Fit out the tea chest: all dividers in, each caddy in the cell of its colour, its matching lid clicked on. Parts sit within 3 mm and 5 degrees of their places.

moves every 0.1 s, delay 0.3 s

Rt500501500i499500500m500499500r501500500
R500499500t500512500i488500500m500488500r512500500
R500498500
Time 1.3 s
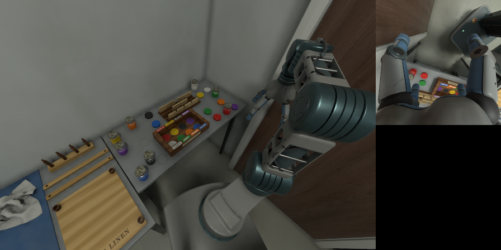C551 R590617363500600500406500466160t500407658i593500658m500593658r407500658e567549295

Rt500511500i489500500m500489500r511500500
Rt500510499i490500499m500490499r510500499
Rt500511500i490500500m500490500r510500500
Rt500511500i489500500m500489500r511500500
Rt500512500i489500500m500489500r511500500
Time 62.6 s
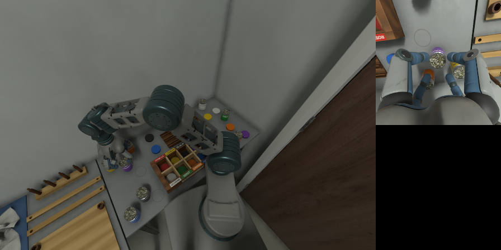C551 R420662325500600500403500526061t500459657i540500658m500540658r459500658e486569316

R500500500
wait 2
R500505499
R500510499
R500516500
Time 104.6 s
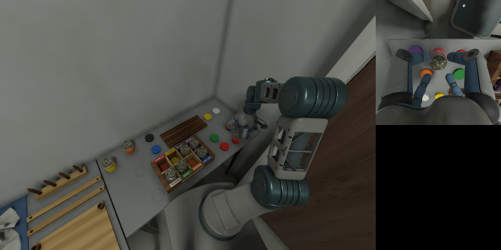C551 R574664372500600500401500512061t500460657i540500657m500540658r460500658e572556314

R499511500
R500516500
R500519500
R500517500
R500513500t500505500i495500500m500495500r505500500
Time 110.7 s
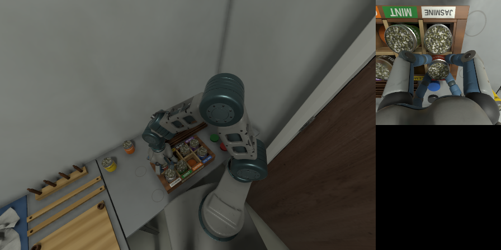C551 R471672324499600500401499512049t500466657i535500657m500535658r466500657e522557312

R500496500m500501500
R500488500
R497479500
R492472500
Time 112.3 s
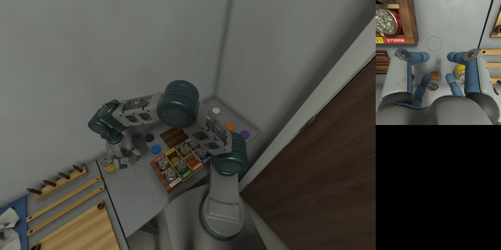C551 R428659324500600500401501512062t500459657i541500657m500540658r460500657e494566316

R462507501
R475509501
R487509501
R495507500
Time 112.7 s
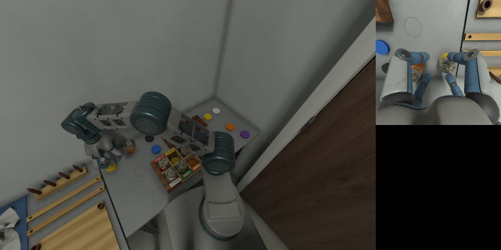C551 R406660324501600500401501512062t500459657i541500657m500540658r460500657e475576316

R499504500
hold
R500500500
hold
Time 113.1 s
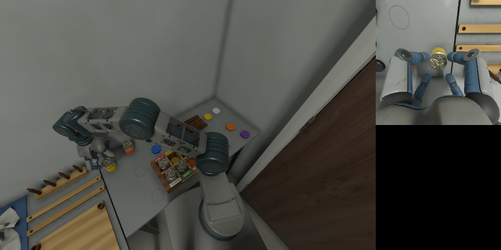C551 R399664324500600500401500512062t500459657i541500657m500540658r460500657e468580316

hold
R500505500
R500510500
R500516500
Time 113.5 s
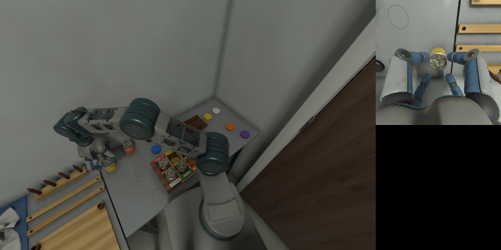C551 R399664324500600500401500512062t500459657i541500657m500540658r460500657e468580316

R500519500
R500517500
R500513500t500504500i495500500m500495500r505500500
R500508500
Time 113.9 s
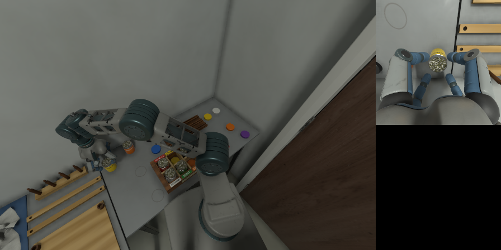C551 R398668324500600500401500512062t500459657i541500657m500540658r460500657e467581316

R500504500t500504500m500495500r505500500
Rt500504500i495500500m500495500r505500500
Rt500504500i496500500m500495500r505500500
Rt500504500i496500500m500495500r505500500
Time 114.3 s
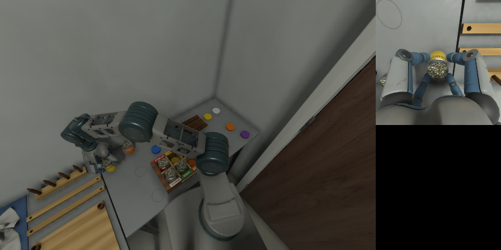C551 R398674324500600500401500512056t500462657i538500657m500537658r463500657e466584316

Rt500499500i499500500m500499500r501500500
Rt500505498i490500497m500490496r510500496
R504498501t500512496i481500493m500481492r519500492
R511494501t500517494i475500489m500475489r525500489
R522488502
R534483504t500515494
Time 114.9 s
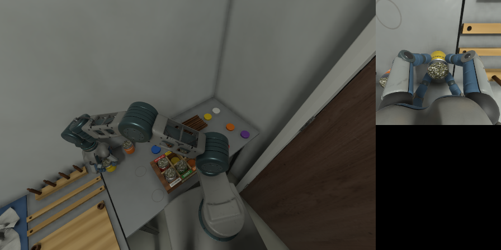C551 R398674324500600500401500512049t500465657i534500658m500532658r467500658e466584316

R544479505
R551477505e548476501
R553477504
R553477504
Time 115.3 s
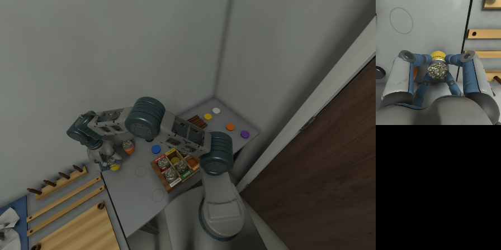C551 R407670325499600500401499512045t500467657i533500657m500531657r468500657e474578317

R552476505
R553476505
R554477505
R554478505
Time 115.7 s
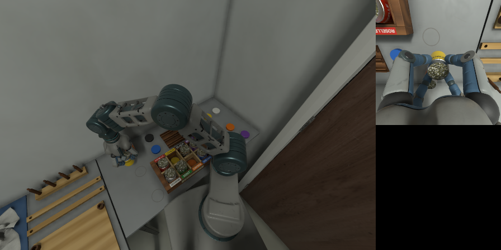C551 R428661328499600501401499512045t500467657i533500657m500531657r468500657e494567317

R554479505
R555481505
R555487505
R555495505
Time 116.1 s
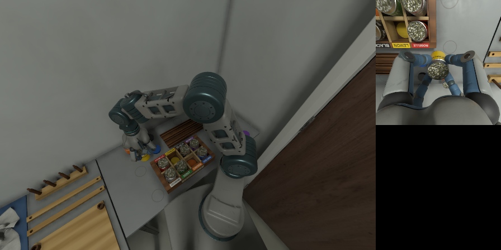C551 R450651331499600501401499512045t500467657i533500657m500531657r468500657e515557315

R548507505
R536521504
R521528502
R509526501
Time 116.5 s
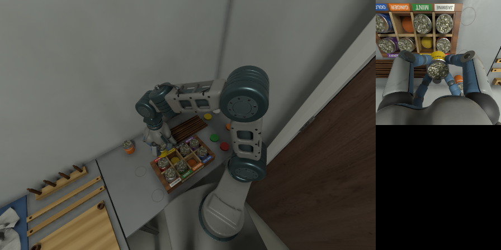C551 R473646333499600500401499512045t500467657i533500657m500531657r468500657e536552311

R502518500
R500511500
R500505500
hold
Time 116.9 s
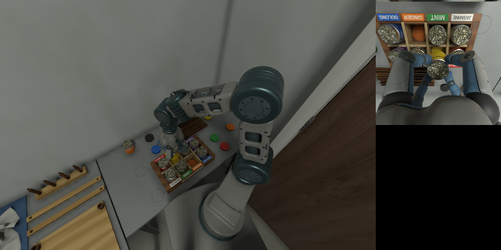C551 R483656334499600500401499512045t500467657i533500657m500531657r468500657e539552310

hold
R500503500
R500508499
R500516499e493506501
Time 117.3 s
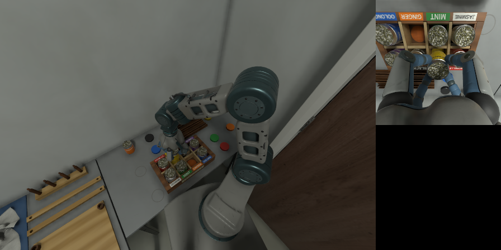C551 R483659335500600500401500512045t500467657i533500657m500531657r468500657e538552311

R500521499
R501522500
R500520501
R500515500
